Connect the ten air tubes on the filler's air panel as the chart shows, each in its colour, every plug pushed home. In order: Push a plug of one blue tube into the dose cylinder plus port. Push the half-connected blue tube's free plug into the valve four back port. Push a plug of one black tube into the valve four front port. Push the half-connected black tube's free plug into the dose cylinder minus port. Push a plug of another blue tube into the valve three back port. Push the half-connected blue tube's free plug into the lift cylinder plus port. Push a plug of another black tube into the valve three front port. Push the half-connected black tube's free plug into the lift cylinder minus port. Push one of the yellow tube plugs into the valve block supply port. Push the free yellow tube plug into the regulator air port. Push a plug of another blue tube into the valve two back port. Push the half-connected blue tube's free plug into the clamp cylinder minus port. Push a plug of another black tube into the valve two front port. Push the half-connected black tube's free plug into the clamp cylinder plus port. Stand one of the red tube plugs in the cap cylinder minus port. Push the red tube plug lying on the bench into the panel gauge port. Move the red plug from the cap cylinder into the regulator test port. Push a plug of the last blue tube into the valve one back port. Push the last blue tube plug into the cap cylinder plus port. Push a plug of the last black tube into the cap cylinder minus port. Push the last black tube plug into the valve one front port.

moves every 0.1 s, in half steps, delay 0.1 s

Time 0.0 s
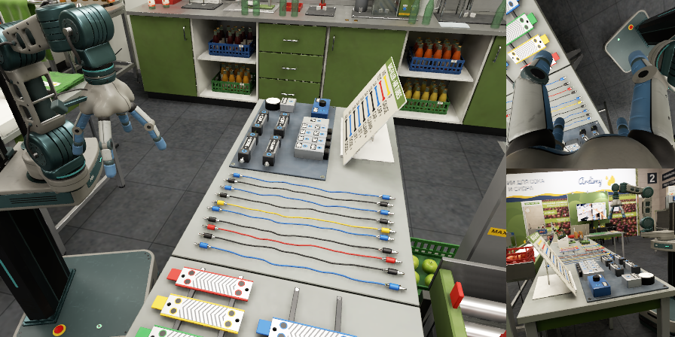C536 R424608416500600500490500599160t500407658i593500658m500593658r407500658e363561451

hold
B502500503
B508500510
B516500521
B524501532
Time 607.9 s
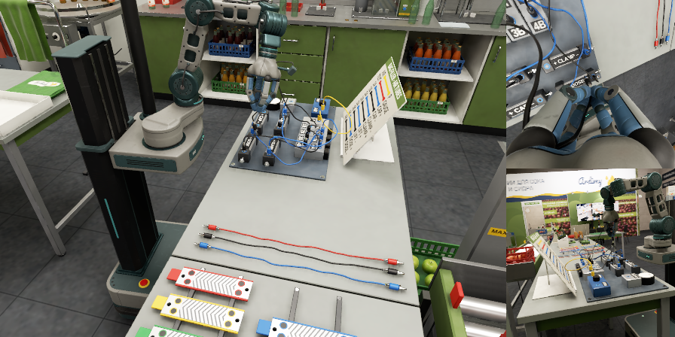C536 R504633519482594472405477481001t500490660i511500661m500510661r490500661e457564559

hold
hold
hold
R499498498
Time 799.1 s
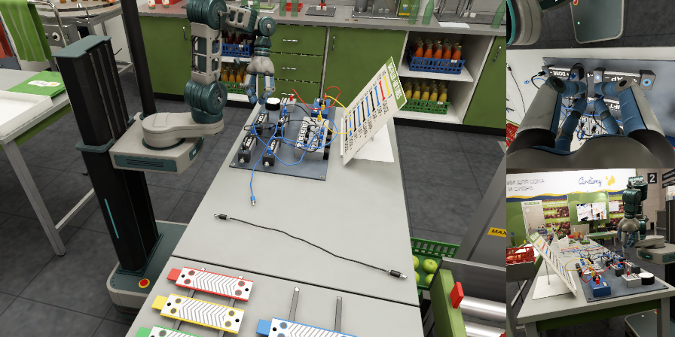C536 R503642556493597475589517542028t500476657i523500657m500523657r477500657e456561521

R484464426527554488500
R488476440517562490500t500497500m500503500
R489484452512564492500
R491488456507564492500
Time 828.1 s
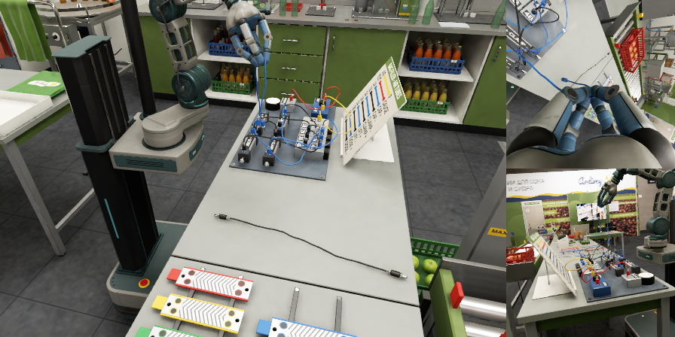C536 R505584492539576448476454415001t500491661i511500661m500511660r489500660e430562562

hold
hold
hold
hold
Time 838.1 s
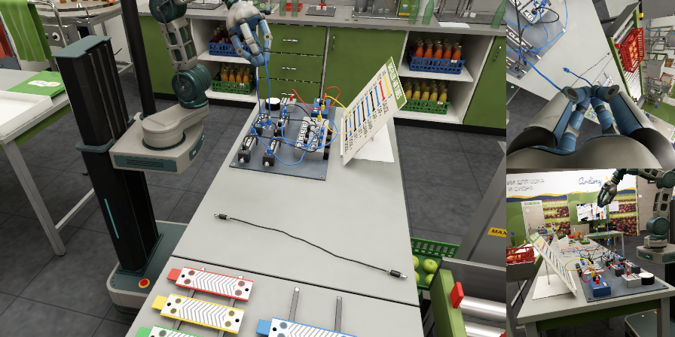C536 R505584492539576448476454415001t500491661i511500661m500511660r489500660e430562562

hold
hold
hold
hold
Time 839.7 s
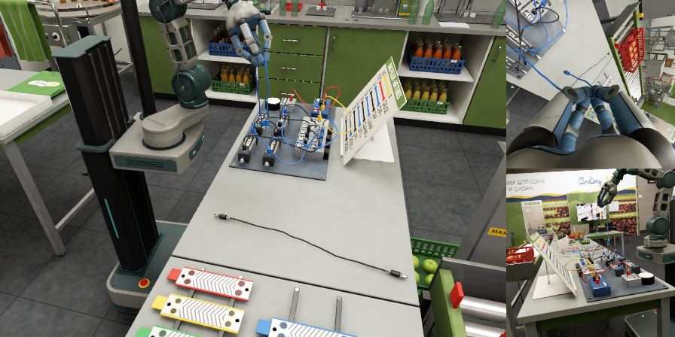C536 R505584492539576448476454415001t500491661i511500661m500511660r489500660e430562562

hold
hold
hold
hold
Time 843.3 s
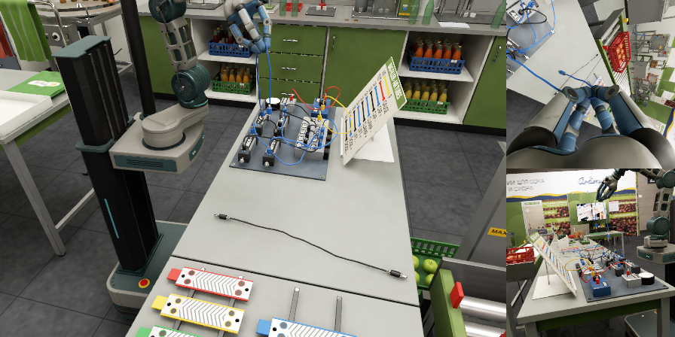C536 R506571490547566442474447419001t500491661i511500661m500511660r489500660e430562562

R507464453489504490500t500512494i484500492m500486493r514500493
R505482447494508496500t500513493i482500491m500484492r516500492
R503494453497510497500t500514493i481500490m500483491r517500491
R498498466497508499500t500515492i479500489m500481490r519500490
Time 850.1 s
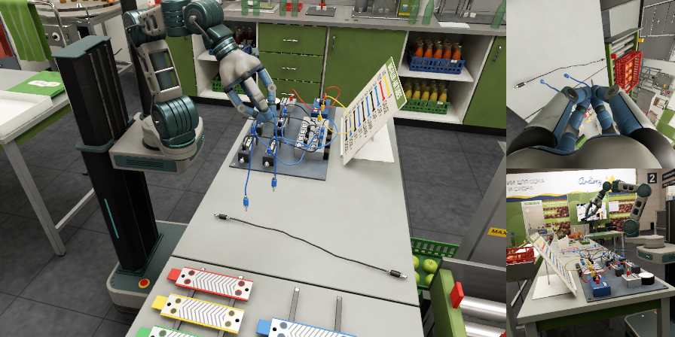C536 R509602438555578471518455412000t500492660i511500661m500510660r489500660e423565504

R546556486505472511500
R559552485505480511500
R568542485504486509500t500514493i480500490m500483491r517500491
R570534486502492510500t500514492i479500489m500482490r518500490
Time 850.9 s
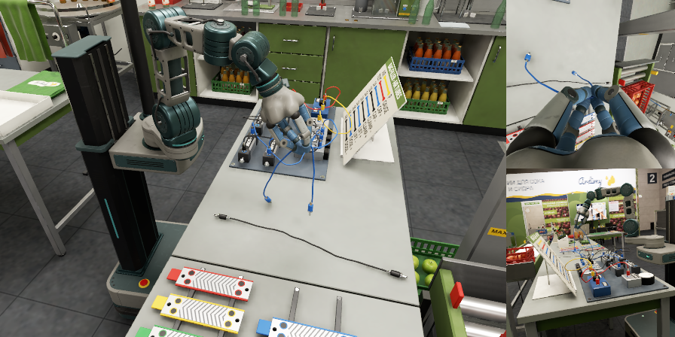C536 R535620433547588488543466416000t500492660i512500661m500510660r489500660e450562483

R577518485500500504500
R569526489501500508500
R559538495503502512500
R543552509503502516500t500516492i477500488m500480489r520500489
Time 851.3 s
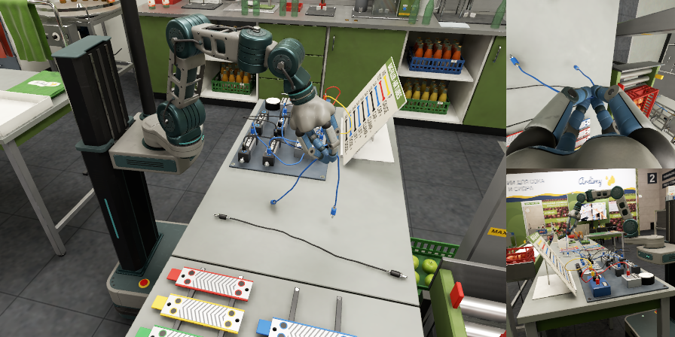C536 R550626430541591490545470416000t500492660i512500661m500510660r489500660e466566476

R525564526504500518500t500514492i479500489m500482490r518500490
R515568537505500520500t500515492i478500488m500480489r520500489
R514568540505500520500t500513493i482500491m500484492r516500492
R508566542504500518500t500511494i484500492m500487493r513500493
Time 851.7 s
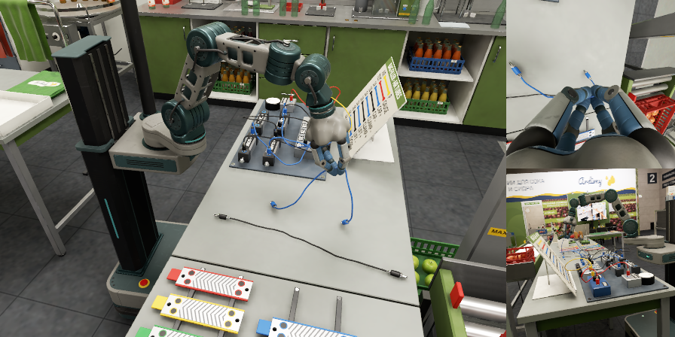C536 R556642437526596494549481415000t500492660i512500661m500510660r489500660e477570477

R500564548504500518500
R492560552504500518500
R489558553503500516500
R488558551504500514500
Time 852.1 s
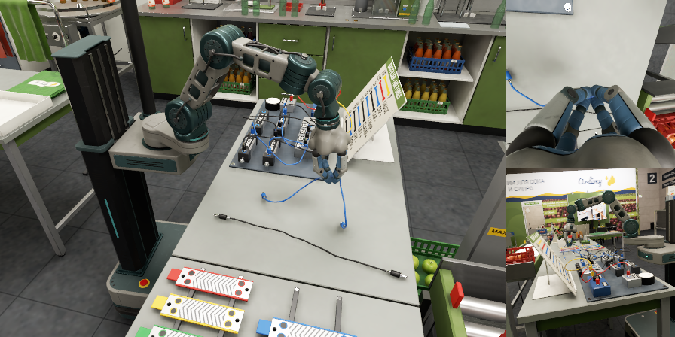C536 R554653446515599496551489415000t500492660i512500661m500511660r489500660e482572481

R486560548503502512500
R486562548503500512500
R486562548502500510500
R487558543502500510500
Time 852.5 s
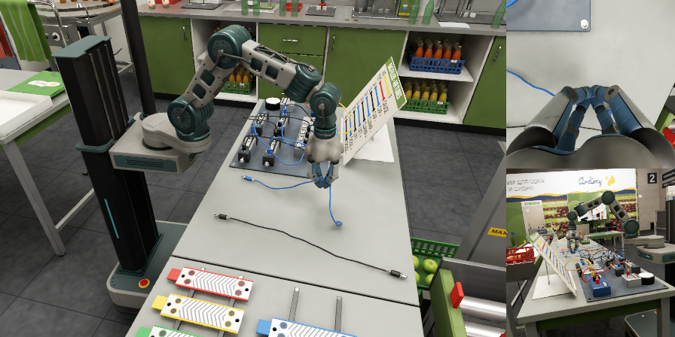C536 R551667457506600498551496414000t500492660i512500661m500511660r489500660e487573484

R486554537501500508500t500512494i483500491m500486493r514500493
R491542528502500505500i484500492
R494530520502500504500
R496516511
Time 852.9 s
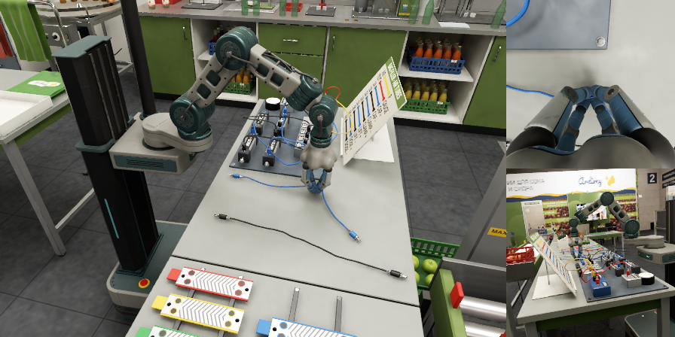C536 R548677464501600500551500414000t500492660i512500661m500511660r489500660e490575486

R500506504
hold
hold
Rt500511494
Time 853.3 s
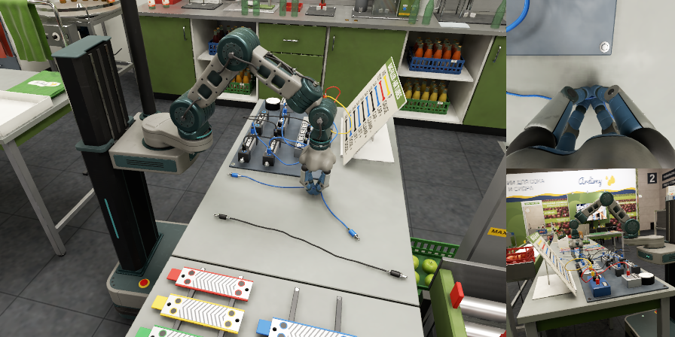C536 R548679465500600500551500414000t500492660i512500661m500511660r489500660e490575486

Rt500506496i489500494m500491495r509500495
Rt500494498i501500496m500503497r497500497
Rt500486499i516500499m500515499r487500498
Rt500484498i516500498m500516498r486500498
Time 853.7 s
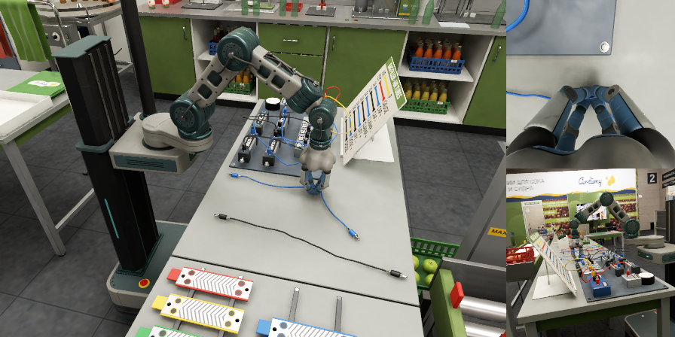C536 R548679465500600500551500414004t500489659i513500660m500512659r487500659e490575486

Ri512500498r489500499
Ri504500498m500505499
hold
R500498500t500498500i501500500m500501500r498500500
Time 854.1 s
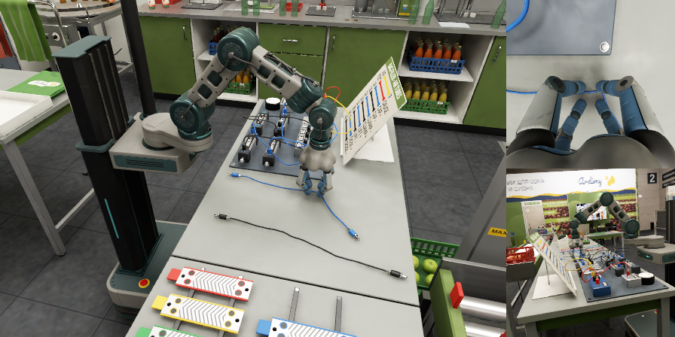C536 R548679465500600500551500414032t500475658i526500658m500526658r475500657e490575486

R500484500r498500500
R500464500498502496500
R499440498497508488500i501500500m500501500
R499424494495516478500e437462511
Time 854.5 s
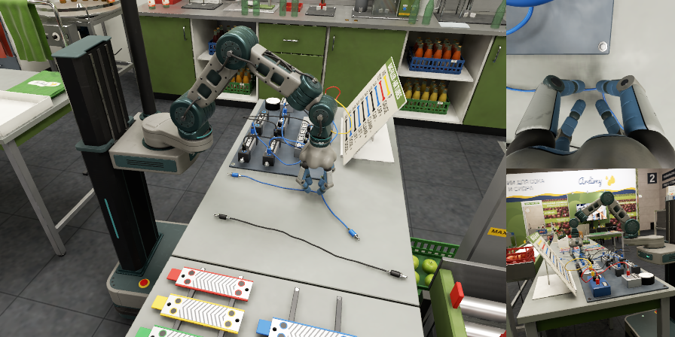C536 R548674465502600499550498414035t500473658i527500658m500527658r473500657e486572487

R505424482490524472500e433464512
R514436472488530468500
R523450468484534465500
R525462463481536467500
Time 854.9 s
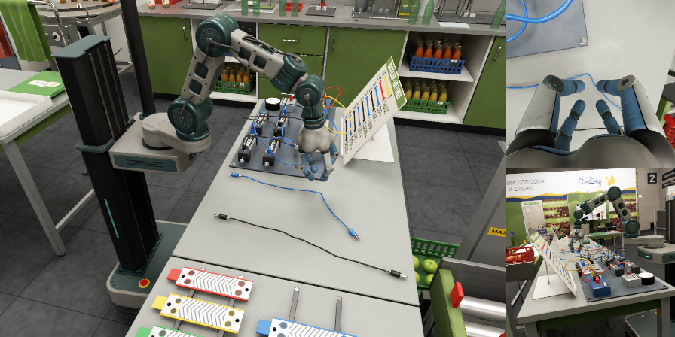C536 R551658460523597489531482407035t500473658i527500658m500527658r473500657e473565491

R529472456479534468500
R533480452477534469500
R538486448474534472500
R542490446473532475500
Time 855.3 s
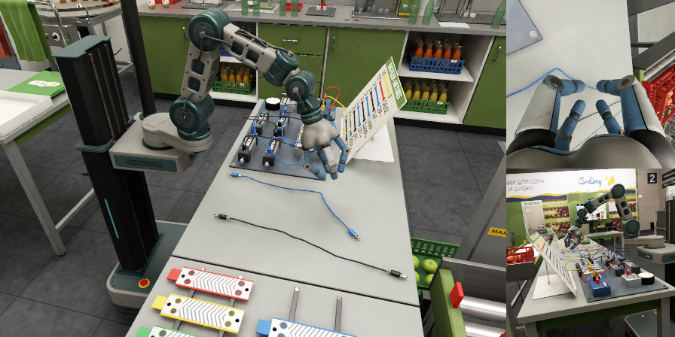C536 R558653450539586467500464407035t500473658i527500658m500527658r473500657e473565494

R541498449475528478500
R534506454477524482500
R526516466481518487500
R520520480487510491500
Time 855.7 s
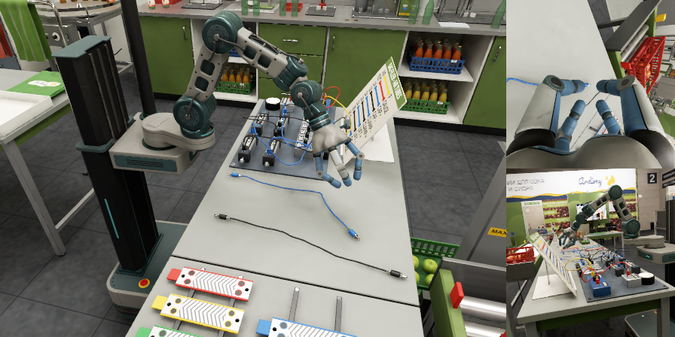C536 R566652439542573446476451416035t500473658i527500658m500527658r473500657e483568496

R511516491493504494500
hold
hold
hold
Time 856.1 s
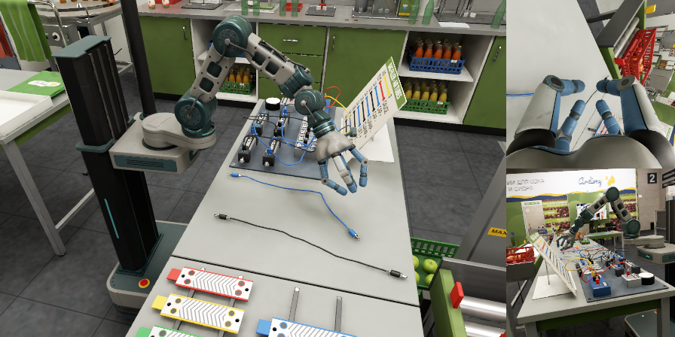C536 R568655437543569441471449419035t500473658i527500658m500527658r473500657e486569497

R487504495497508499500
R470508492496514500500
R456514489495518498500
R447514489494520496500
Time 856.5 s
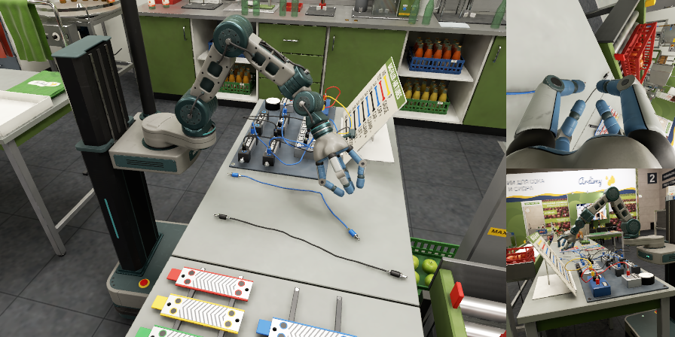C536 R564656436540567437466447422035t500473658i527500658m500527658r473500657e486569498

R445514490495520498500
R453510493495516498500
R463508495496512500500
R472506497496508500500
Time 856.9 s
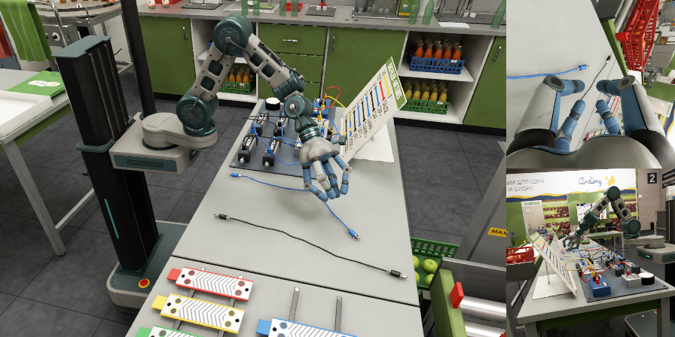C536 R553658434533564430455446429035t500473658i527500658m500527658r473500657e486569500

R486504498
R495502498
hold
hold
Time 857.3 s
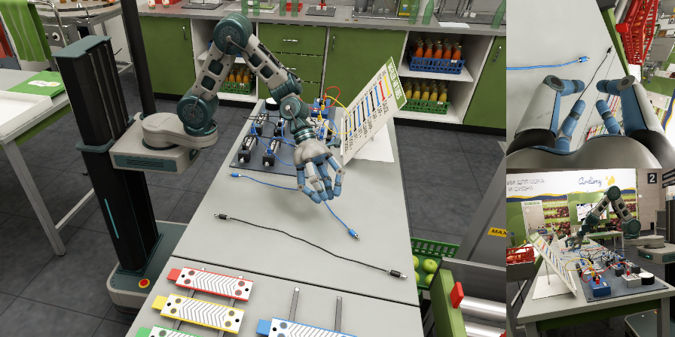C536 R550659433531563428453445431035t500473658i527500658m500527658r473500657e486569500

R510502482500498500500
R521504464499498498500
R525506449497498499500
R528506450497496499500
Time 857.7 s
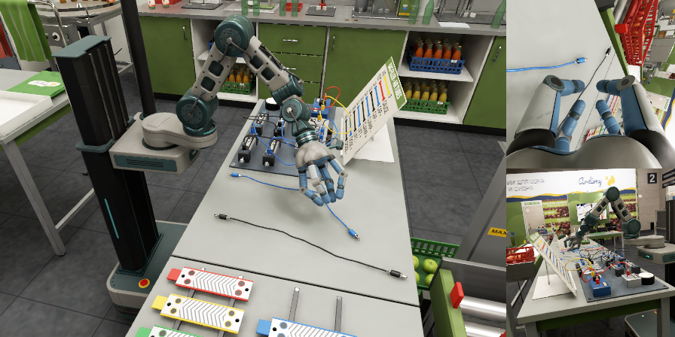C536 R553660428532562428454444431035t500473658i527500658m500527658r473500657e489571496

R522504457497496497500
R518502466498496496500
R511500480
hold
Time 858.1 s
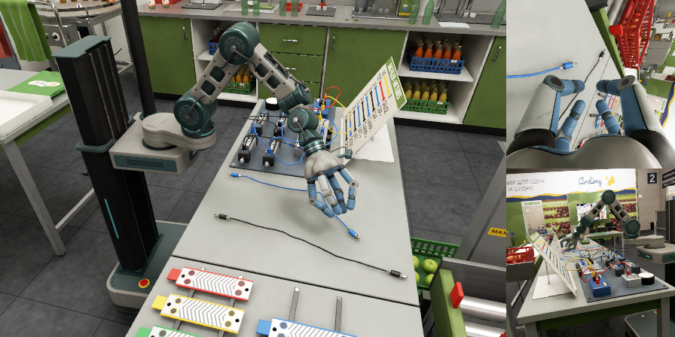C536 R558660419534561428455444431035t500473658i527500658m500527658r473500657e491574491

hold
hold
hold
R519510503498500501500
R539522504496498500500
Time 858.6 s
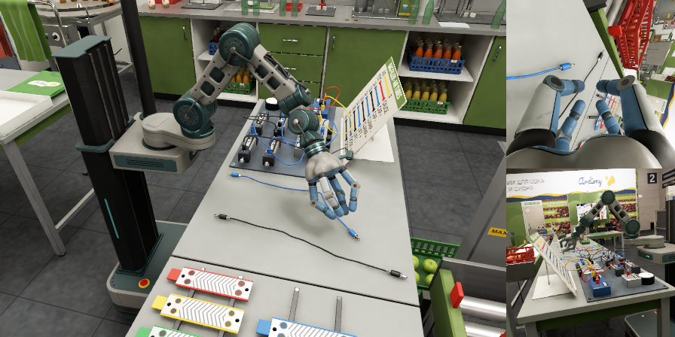C536 R558660419535560428455444431035t500473658i527500658m500527658r473500657e492575491

R548540505495498498500
R543548498495498498500
R529552496
R514550498
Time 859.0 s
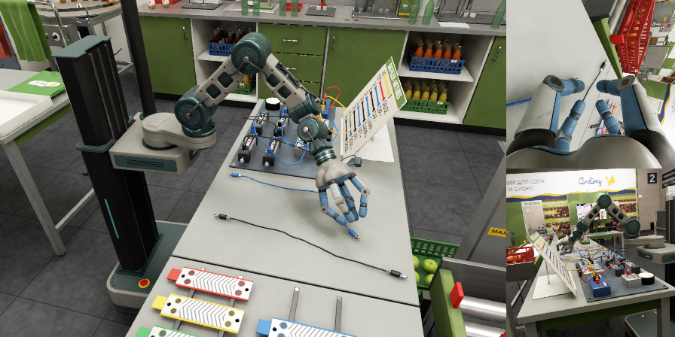C536 R568669419536558427455442432035t500473658i527500658m500527658r473500657e502583491

R504540498499500498500
R501528497t500501500i499500500m500499500
R500522500t500504498i494500498m500494498r506500498
R500518500t500503500i497500500m500497500r503500500
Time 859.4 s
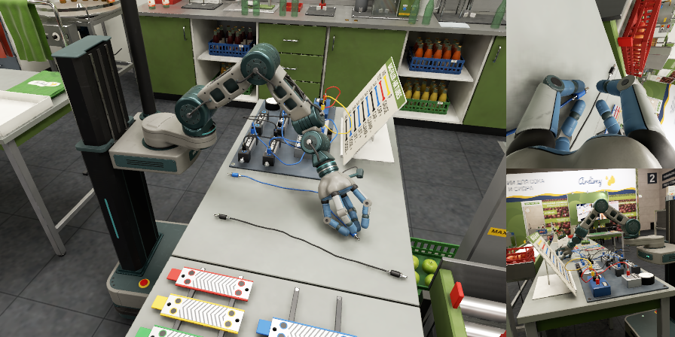C536 R569677419536557426455442432034t500474658i527500658m500527658r473500657e506588490

R498520501t500504498i493500497m500493497r506500498
R497520499t500506498i488500495m500488495r510500496
R497520499t500508496i483500491m500483491r514500493
Ri487500493m500487493r512500494
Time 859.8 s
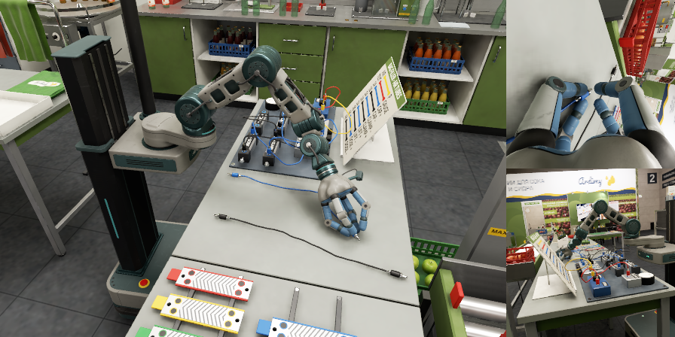C536 R569678419537556426454442433015t500481654i514500653m500514653r481500654e507589490

R497504499i493500496m500493496
R497482499i497500499m500497499
R498470501
R500476500t500504498i499500500m500499500r509500496
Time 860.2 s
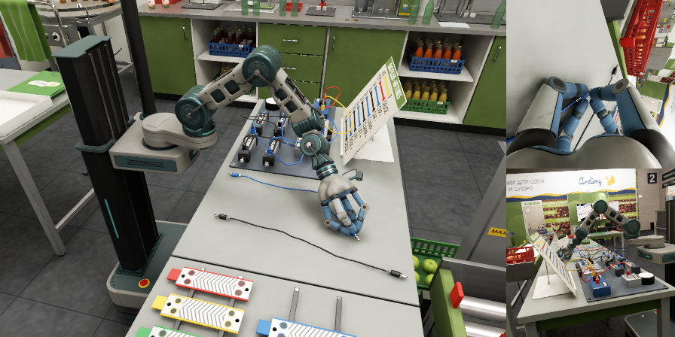C536 R569676419536557427455442432011t500481654i511500651m500511651r481500654e505586490

Rt500501500i505500502m500505502r503500499
Rt500499501i506500503m500506503r501500500
hold
Rt500502500i502500502m500502502r503500499
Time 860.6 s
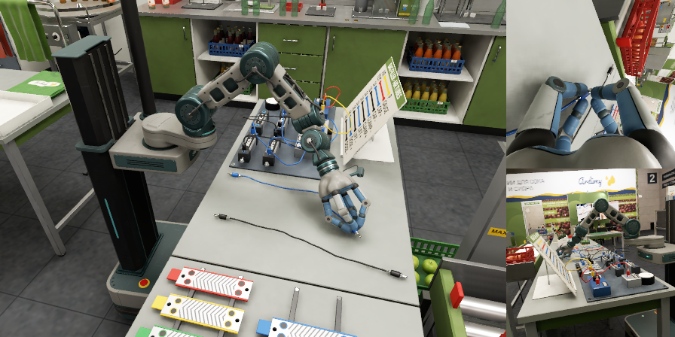C536 R569675419536557427455442432017t500479656i515500653m500515653r480500655e505586490

R499482503
R499456503500498500500t500503499i499500500m500499500r504500499
R498426505500496500500t500503499i498500500r505500499
R496406506500494500500m500498499r505500498
